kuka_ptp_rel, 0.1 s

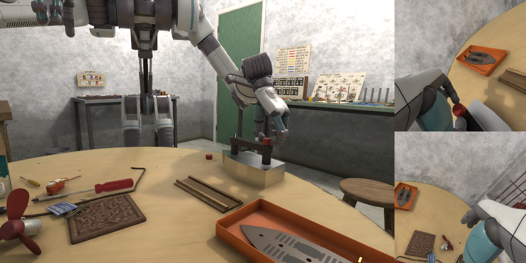R joints 82 58 -52 131 -126 93 -119, 612 -211 423, 0 0 -100, 100 0 0, 119, tips 21 -14 152, 30 130 154, 6 130 155. L joints 28 36 -14 112 21 -76 31, 655 314 115, -1 -1 -100, -99 -11 1, 18, tips 24 -31 133, 25 -85 136, 9 -54 92. Torso joints 503. Base. Camera 1236 -54 291, -95 25 -21, 25 97 0

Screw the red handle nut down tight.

L: PTP_REL {A1 0.99, A2 -4.03, A3 0.01, A4 -0.59, A5 -7.88, A6 -6.67, A7 7.87}
L: GRIP(10.8)
L: SET_thumb({thumb_x 0.0, thumb_y -3.6, thumb_z 0.0})
L: SET_index({index_x 0.5, index_y 3.7, index_z 0.0})
